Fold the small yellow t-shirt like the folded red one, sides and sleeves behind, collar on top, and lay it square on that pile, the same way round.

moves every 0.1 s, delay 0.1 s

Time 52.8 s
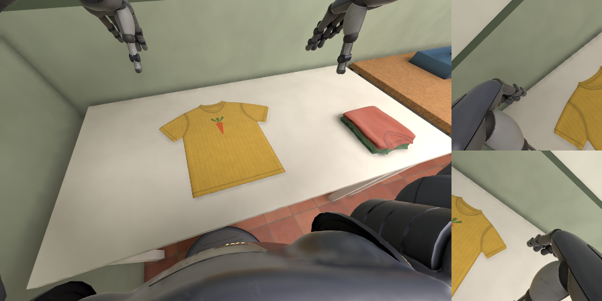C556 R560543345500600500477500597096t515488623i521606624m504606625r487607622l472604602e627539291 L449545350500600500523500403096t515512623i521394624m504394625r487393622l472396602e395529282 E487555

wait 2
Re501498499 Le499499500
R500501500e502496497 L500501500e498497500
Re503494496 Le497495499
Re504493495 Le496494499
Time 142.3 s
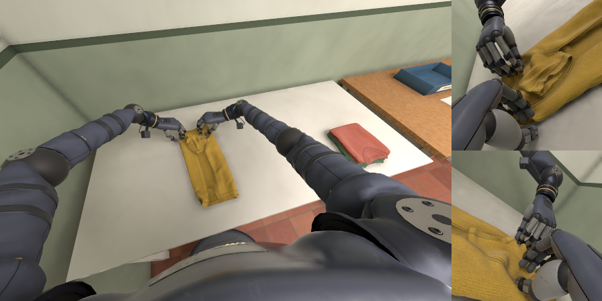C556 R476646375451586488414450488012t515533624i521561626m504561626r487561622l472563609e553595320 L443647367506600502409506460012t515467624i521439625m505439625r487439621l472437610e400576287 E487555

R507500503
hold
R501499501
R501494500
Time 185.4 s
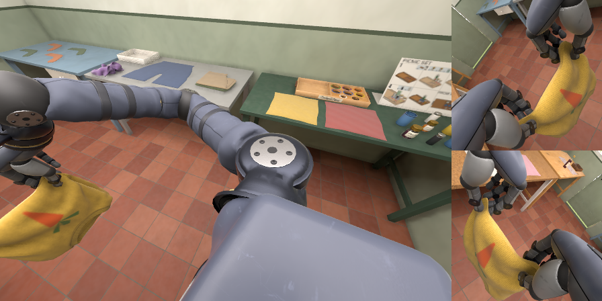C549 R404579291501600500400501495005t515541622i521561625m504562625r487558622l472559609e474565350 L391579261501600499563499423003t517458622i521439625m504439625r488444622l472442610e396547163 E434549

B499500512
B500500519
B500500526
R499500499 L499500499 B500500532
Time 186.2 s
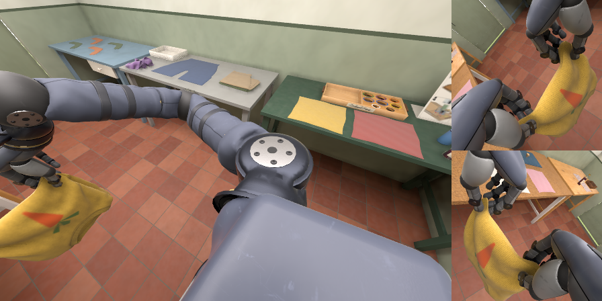C549 R404579291501600500400501495005t515541622i521561625m504562625r487558622l472559609e476565351 L391579261500600499563499423003t517458622i521439625m504439625r488444622l472442610e394547166 E434549

B500500561
R500499499 L500499499 B500500565
B500500569
L500499499 B500500572
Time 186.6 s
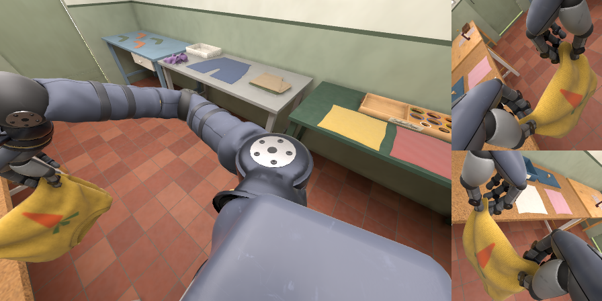C549 R404579291501600500400501495005t515541622i521561625m504562625r487558622l472559609e477565351 L391579261501600499563499423003t517458622i521439625m504439625r488444622l472442610e394547166 E434549

R500500499 L500500499 B500500576
B500500579
B500500581
B500500582
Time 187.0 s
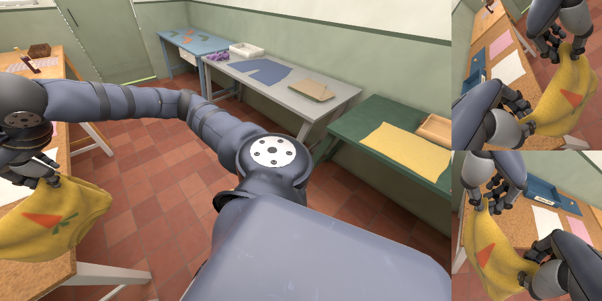C549 R404579291501600500400501495005t516541622i521561625m504562625r487558622l472559609e477565351 L391579261500600499563499423003t516458622i521440625m504439625r488444622l472442610e394547167 E434549

B500500583
B500500584
B500500584
B500500583
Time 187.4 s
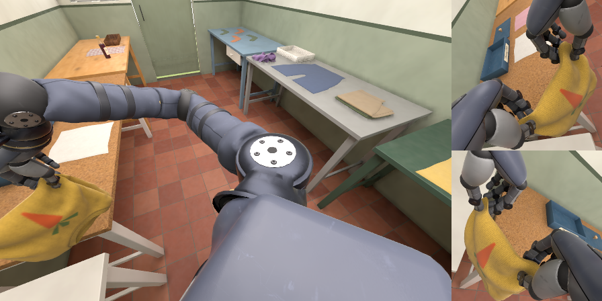C549 R404579291501600500400501495005t516541622i521561625m504562625r487558622l472559609e477565351 L391579261501600499563499423003t516458622i521440625m504439625r488444622l472442610e394547167 E434549

B500500581
B500500580
B500500578
B500500575
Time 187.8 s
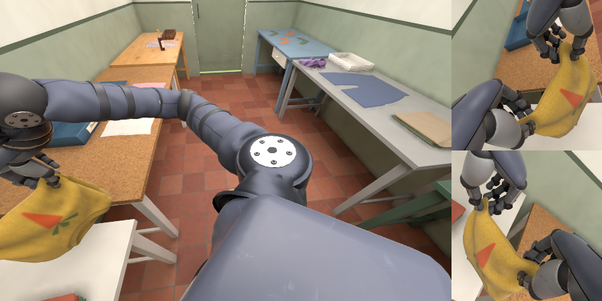C549 R404579291501600500400501495005t516542622i521561625m504562625r487558622l472559609e477565351 L391579261501600499563499423003t515458622i521440625m504439625r488444622l472442610e394547167 E434549

B500500571
B500500567
B500500562
B500500557
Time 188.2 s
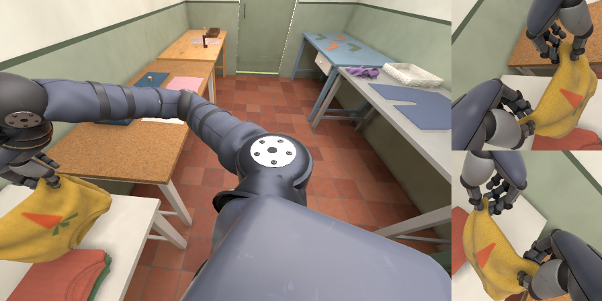C549 R404579291501600500400501495005t517542622i521561625m504562625r487558622l472559609e476565351 L391579261501600499563499423003t515458622i521440625m504439625r488444622l472442610e394547166 E434549

B500500552
R501499501 B500500547
B500500541
B500500535
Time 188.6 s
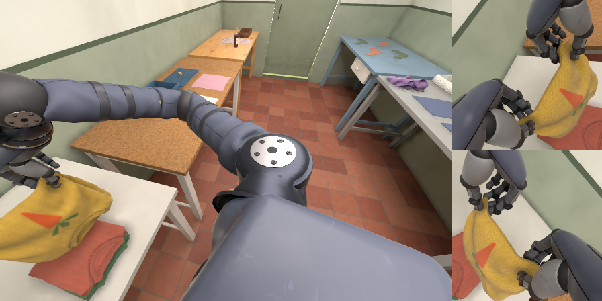C549 R404579291501600500400501495005t517542622i521561625m504562625r487558622l472559609e475565350 L391579261501600499563499423003t515458622i521440625m504439625r488444622l472442610e395547165 E434549

R501500501 L501500501 B500500528
B500500522
B500500515
R501500501 L501499501 B500500508
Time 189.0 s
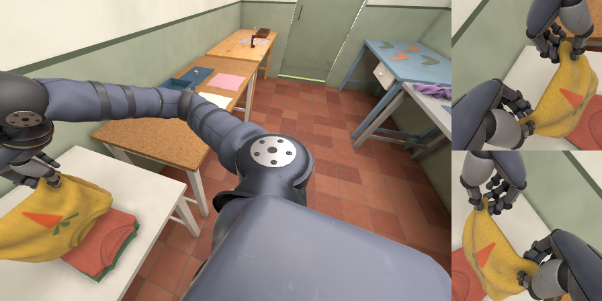C549 R404579291501600500400501495005t517542622i521561625m504562625r487558622l472559609e474565350 L391579261500600499563499423003t515458622i521440625m504439625r488444622l472442610e395547164 E434549

hold
hold
L500500501
hold
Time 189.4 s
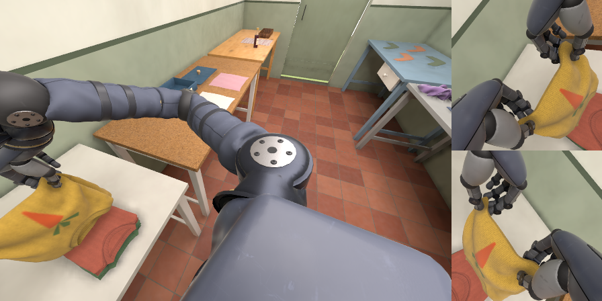C549 R404579291501600500400501495005t517542622i521561625m504562625r487558622l472559609e474565350 L391579261500600499563499423003t515458622i521440625m504439625r488444622l472442610e395547163 E434549

hold
hold
hold
hold
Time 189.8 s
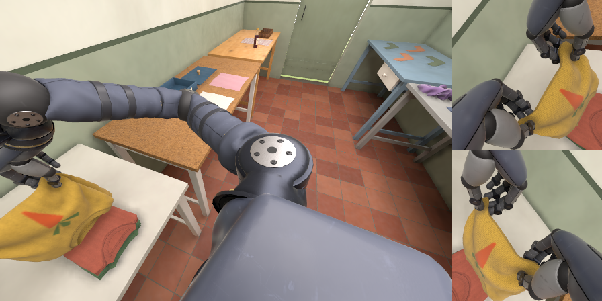C549 R404579291501600500400501495005t517542622i521561625m504562625r487558622l472559609e474566350 L391579261500600499563499423003t515458622i521440625m504439625r488444622l472442610e395547164 E434549

hold
hold
E512501
E536503
